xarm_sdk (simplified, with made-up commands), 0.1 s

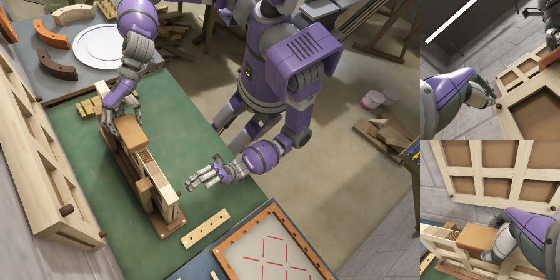R 532 108 319, -8 53 -84, 99 14 0, 55, tips 13 13 124, 23 83 125, 6 84 125, -10 43 56. L 422 333 279, 98 18 -2, -2 -1 -100, 0, tips 16 -44 124, 24 -54 125, 6 -50 125, -10 -41 60. Base. Camera 558 517 927, -33 -40 -85, -90 42 15
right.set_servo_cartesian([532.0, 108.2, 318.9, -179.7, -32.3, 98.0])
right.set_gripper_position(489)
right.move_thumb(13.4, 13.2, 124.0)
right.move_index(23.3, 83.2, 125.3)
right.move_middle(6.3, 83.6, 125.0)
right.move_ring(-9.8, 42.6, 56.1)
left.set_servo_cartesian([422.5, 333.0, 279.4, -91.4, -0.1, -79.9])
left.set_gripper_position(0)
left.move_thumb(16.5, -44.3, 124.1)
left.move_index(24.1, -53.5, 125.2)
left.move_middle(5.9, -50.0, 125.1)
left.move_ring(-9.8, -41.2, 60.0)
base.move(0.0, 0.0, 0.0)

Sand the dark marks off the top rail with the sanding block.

right.set_servo_cartesian([521.0, 165.5, 313.9, -179.5, -32.1, 97.9])
right.set_gripper_position(358)
right.move_thumb(18.3, 60.2, 107.2)
right.move_index(21.7, 56.8, 120.4)
right.move_middle(5.1, 57.9, 118.2)
right.move_ring(-9.8, 42.6, 56.0)
left.set_servo_cartesian([422.8, 333.5, 279.5, -91.3, 0.0, -79.9])
left.set_gripper_position(5)
left.move_thumb(16.2, -47.2, 122.2)
left.move_index(23.4, -51.8, 124.5)
left.move_middle(6.2, -48.2, 124.3)
left.move_ring(-9.8, -41.2, 59.9)
base.move(-0.1, 0.0, 0.0)
